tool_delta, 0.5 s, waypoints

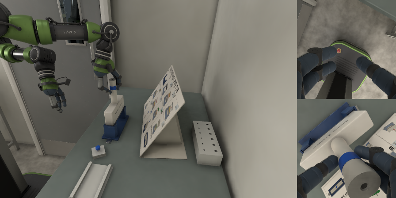R -155 319 681, 18 96 21, 61 -28 74, 21, tips 0 -19 145, 12 19 146, -12 19 147. L -404 414 673, 12 99 11, 23 8 -97, 26, tips 0 22 145, 12 -21 147, -12 -21 147. Base. Camera 533, 1 47 88, 100 -2 0

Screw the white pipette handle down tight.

R504503501501459641485t500507498i500496499m500492498 L500500500500500500499t500500500i500500500m500499500
